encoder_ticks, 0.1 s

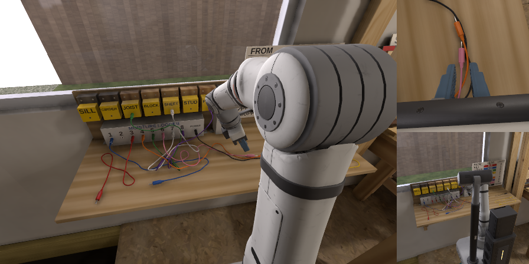R joints 0 8 115 -33 65 113, 468 -111 66, -6 -49 -87, -99 11 0, 20. Torso joints 268. Base. Head -9 38. Camera 9 137 512, 78 -12 -61, -15 -99 0
2050,2134,3361,1673,2784,3330,20,268,0,0,2048,1949,2478

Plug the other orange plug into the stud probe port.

2067,2125,3378,1660,2754,3295,17,268,0,0,2048,1948,2478
